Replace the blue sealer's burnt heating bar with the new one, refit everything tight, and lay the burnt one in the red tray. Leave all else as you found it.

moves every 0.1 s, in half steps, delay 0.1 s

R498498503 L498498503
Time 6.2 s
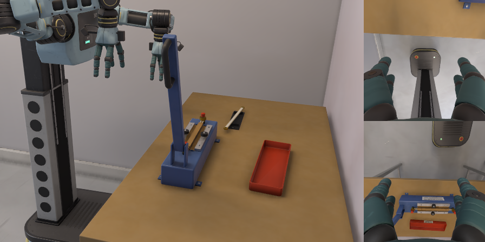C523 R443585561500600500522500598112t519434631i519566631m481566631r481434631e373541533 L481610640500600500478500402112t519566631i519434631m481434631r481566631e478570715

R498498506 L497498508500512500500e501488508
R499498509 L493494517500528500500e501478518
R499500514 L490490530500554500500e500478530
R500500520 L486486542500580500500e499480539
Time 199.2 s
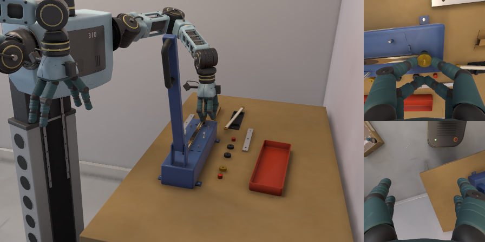C523 R432584463500600500557500583112t519434631i519566631m481566631r481434631e356526452 L528636589509600497526500597018t519517630i519483631m481495626r481506626e490560657

hold
hold
hold
hold
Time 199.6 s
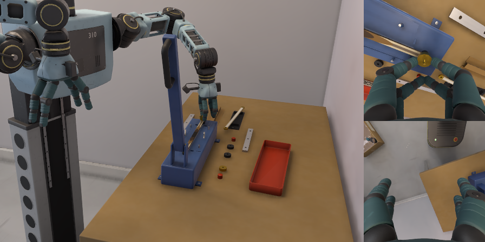C523 R432584463500600500556500583112t519434631i519566631m481566631r481434631e356526452 L528636592509600501485500599018t519517630i519483631m481495626r481506626e490560657

L494496501t500488495i500520491m500509495r500490495
L496494499500508500500t500496499i500507498m500503499r500497499
L495494494502546501500t500501500i500499500m500499500r500501500
L495494486502592501500t500503500i500497500m500497500r500503500
L491496481500624500500t500505500i500496500m500496500r500504500
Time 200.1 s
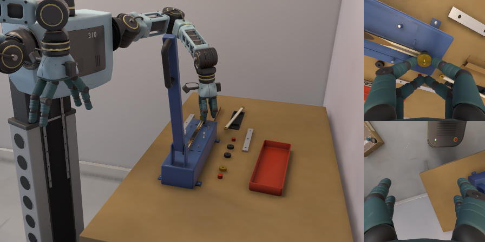C523 R432584463500600500557500582112t519434631i519566631m481566631r481434631e356526452 L528636591509600501493500600021t519518630i519481631m481494627r481507627e490559657

L490498483500636500500
L486500485500638500500t500502500m500491502r500508502
L485498487500638500500m500489503r500510503
L481498489500638500500t500501501i500499500m500489504r500510504
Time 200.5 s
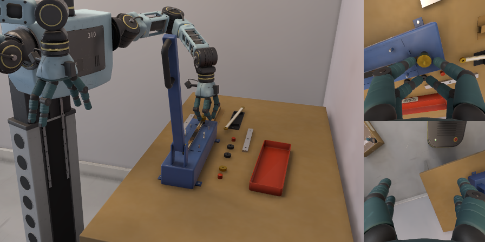C523 R432584463500600500557500582112t519434631i519566631m481566631r481434631e356525452 L526635588507600494565500576029t519523630i519478631m481489627r481512627e490559657

L480498493500640500500m500492503r500508503
L478500499500640500500m500495502
L478500503500640500500
L478500506500640500500m500498500r500502500
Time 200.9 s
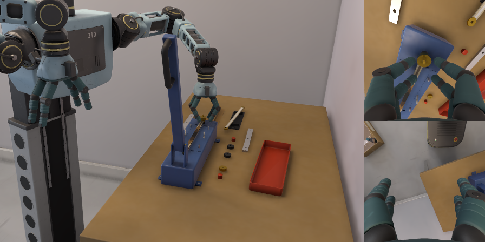C523 R432584463500600500557500582112t519434631i519566631m481566631r481434631e356525452 L523635586500600491600500502031t519524631i519477631m481478631r481522631e490559657

L480498510500640500500
L483498513500638500500
L485498517500638500500
L489500519500638500500
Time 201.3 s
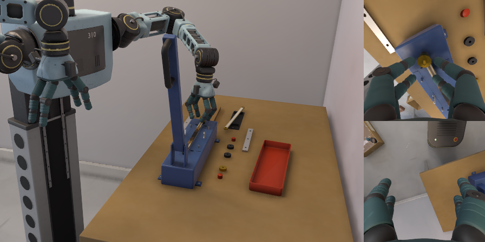C523 R432584463500600500557500582112t519434631i519566631m481566631r481434631e356525452 L520635588493600494568500426031t519524631i519477631m481477631r481523631e490559657

L493500520500640500500
L499500522500640500500
L502498521500640500500
L506498519500638500500
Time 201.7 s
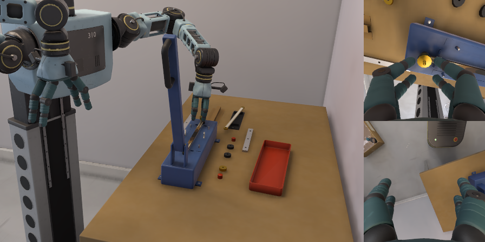C523 R432584463500600500557500582112t519434631i519566631m481566631r481434631e356525452 L519635591491600501490500401031t519524631i519477631m481476631r481524631e491559657

L510498517500638500500
L514500515500638500500
L516500512500640500500
L518498506500640500500
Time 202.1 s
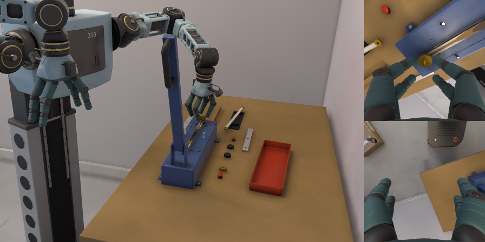C523 R432584463500600500557500582112t519434631i519566631m481566631r481434631e356525452 L520635595495600507419500441031t519524631i519477631m481476631r481524631e491559656

L518498503500640500500
L518500499500640500500
L516500495500638500500
L515502489501638498500
